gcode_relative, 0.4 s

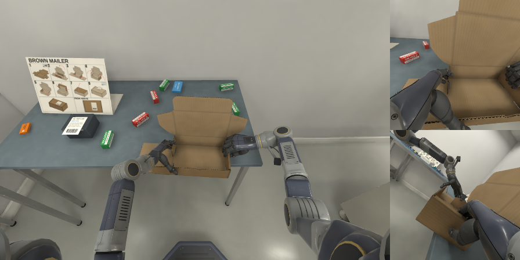R 503 -145 47, 2 51 -86, 1 86 51, 7, tips 15 34 123, 20 56 123, 4 55 124, -12 57 121, -27 63 109. L 480 85 61, 10 -66 -74, -99 -15 0, 96, tips 15 23 117, 26 -118 117, 2 -121 117, -12 -113 118, -28 -110 98. Base. Head 0 50. Camera 109 -1 691, 64 0 -77, 0 -100 0

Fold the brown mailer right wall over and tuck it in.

T1 G91 G1 X-0.1 Y0.4 Z-16.1 A0.0 B0.0 C0.0 S0.0
T1 M100 (thumb) -0.5 1.0 -0.1
T1 M100 (index) 0.1 -1.1 -0.7
T1 M100 (middle) -0.1 -1.2 -0.3
T1 M100 (little) 0.3 3.0 0.2
T2 G91 G1 X-0.3 Y0.1 Z0.2 A0.0 B0.0 C0.0 S95.5
T2 M100 (thumb) 0.1 1.0 -1.0
T2 M100 (index) -0.3 -0.8 -1.2
T2 M100 (middle) -0.2 -1.0 -0.3
T2 M100 (ring) 0.1 -6.0 -5.1
T2 M100 (little) 0.0 -5.1 -4.5
